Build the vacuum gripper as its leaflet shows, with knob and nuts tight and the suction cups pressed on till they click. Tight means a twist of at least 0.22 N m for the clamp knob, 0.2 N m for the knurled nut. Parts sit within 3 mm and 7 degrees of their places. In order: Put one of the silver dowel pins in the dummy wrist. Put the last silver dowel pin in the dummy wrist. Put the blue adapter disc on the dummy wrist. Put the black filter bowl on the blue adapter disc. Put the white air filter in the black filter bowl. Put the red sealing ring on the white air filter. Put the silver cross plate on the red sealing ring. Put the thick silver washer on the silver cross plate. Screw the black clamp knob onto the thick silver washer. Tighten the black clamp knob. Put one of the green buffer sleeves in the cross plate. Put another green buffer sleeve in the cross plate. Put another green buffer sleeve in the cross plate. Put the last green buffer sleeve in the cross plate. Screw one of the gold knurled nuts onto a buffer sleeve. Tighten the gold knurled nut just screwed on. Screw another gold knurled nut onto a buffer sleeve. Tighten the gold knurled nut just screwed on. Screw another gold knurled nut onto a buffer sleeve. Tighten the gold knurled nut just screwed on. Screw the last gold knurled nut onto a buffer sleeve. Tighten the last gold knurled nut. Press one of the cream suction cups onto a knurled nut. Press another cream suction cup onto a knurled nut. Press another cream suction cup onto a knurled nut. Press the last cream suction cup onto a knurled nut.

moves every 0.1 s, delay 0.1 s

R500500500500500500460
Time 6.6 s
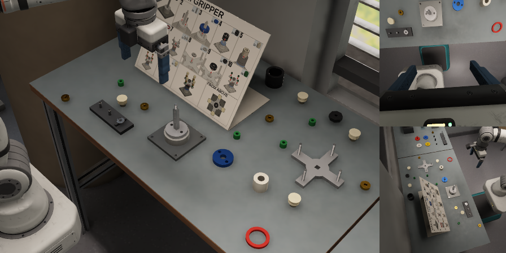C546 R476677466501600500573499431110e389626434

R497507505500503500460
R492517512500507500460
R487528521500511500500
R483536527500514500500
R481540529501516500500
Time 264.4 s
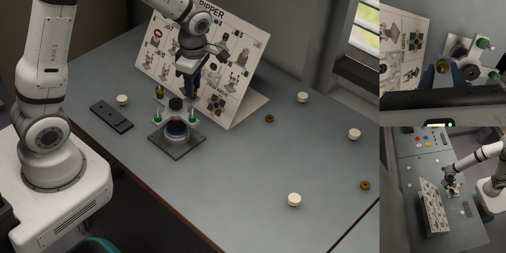C546 R503732511500600500475500403033e442614474

R500500500500447500500
R500500500500447501500
R500500500500447501500
R500500500501448500500
R500499500501448500500
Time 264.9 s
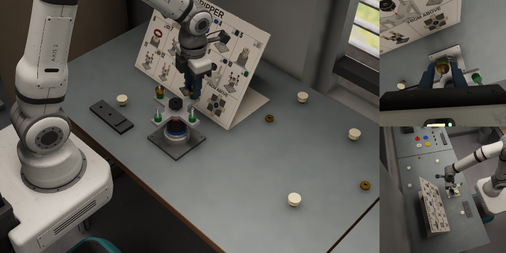C546 R503732511500600500565500424033e442614474

R500499500500447500500
R500500500500447500500
R500500500501447500500
R500500499501451500500
R500500499500468500500
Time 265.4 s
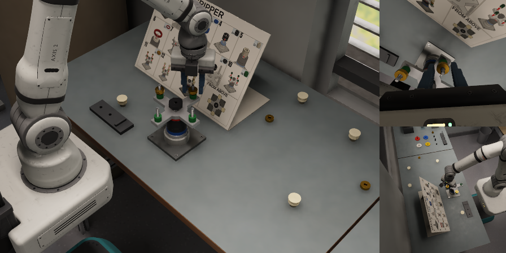C546 R503732511500600500600500508033e442614474

R500500500
hold
R500500500500500500480
hold
hold
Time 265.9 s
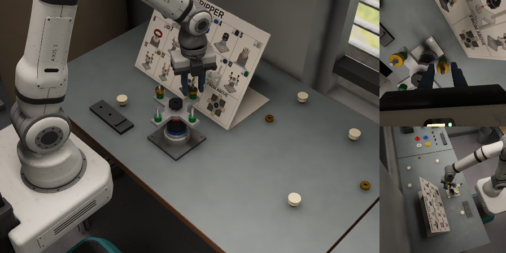C546 R503732511500600500596500527030e442614474

hold
hold
hold
R500500500500504500500
R500500500500524500500
R500500500500545500500
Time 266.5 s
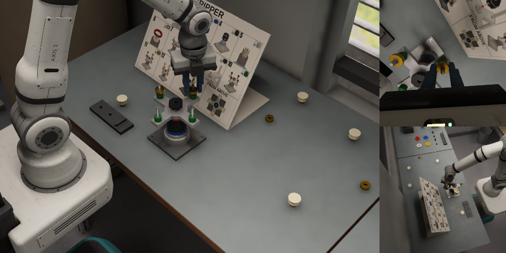C546 R503732511500600500597500525024e442614474

R500500500499555500500
R500500500499557500500
R500500500499558500500
R500500500500558500500
R500500500499558500500
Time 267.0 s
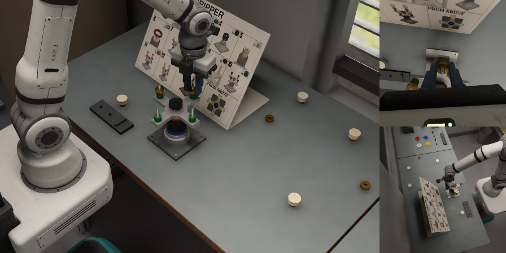C546 R503732511500600500571500430024e442614474

R500500500499558500500
R500500500499558499500
R500500500499558499500
R500500500499558500500
R500500500499558500500
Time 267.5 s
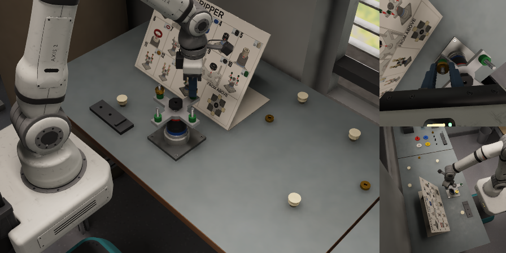C546 R503733511500600500486500401024e442614474

R500500500499558500500
R500500500499558500500
R500500500499558500500
R500500500499554500500
R500500500500536500500
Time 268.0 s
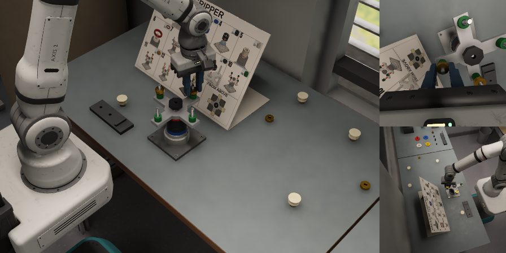C546 R503733511500600500404500471025e442614474

R500500500500515500500
hold
hold
R500500500500511500500
R500500500500520500500
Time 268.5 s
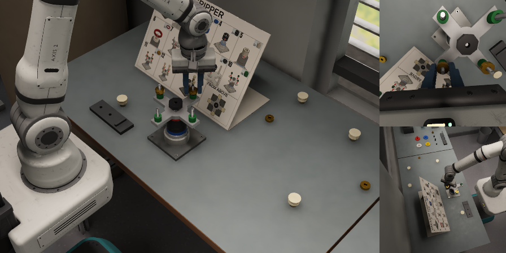C546 R503733511500600500400500493025e442614474

R500500500500516500500
hold
hold
R500500500500512500500
R500500500500521500500
